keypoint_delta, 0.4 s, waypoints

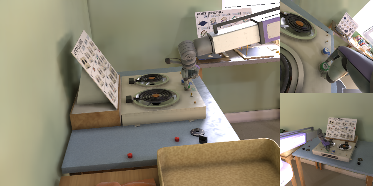R 179 577 1416, -1 100 0, 25 1 97, 6, tips 16 29 122, 15 67 123, 7 32 70, -8 28 65, -16 31 57. Base. Camera 662, -3 39 92, 100 8 0

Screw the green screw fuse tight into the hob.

R497500500498500508503500493t504515495i502483497m500500500r500500498l500500501 B500500500
